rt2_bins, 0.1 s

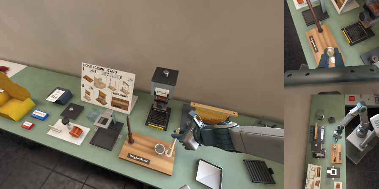R 230 382 1068, -22 60 -77, 93 36 2, 13. Base. Head 60 47. Camera -36 219 1617, 35 59 -73, 86 -51 0

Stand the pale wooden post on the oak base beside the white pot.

0 129 129 126 126 129 128 255 128 128 128 128 128
